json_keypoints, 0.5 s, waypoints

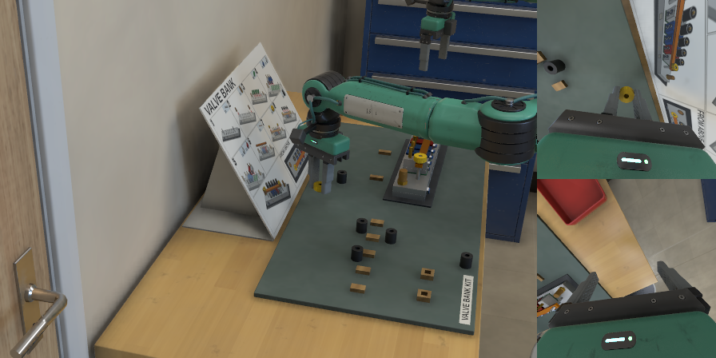R 703 -51 152, 0 0 -100, 0 -100 0, 110. L 662 576 54, 0 -1 -100, 98 -21 0, 25. Base. Camera -92 1880 837, 50 -74 -46, -82 -57 2
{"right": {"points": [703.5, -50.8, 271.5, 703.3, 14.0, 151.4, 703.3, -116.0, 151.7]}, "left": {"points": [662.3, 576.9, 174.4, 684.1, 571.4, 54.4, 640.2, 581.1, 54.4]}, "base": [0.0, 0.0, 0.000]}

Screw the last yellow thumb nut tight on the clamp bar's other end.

{"right": {"points": [703.8, -50.5, 271.3, 703.6, 14.1, 151.1, 703.6, -115.9, 151.5]}, "left": {"points": [644.9, 500.0, 195.6, 654.5, 502.0, 75.6, 635.3, 496.3, 75.7]}}
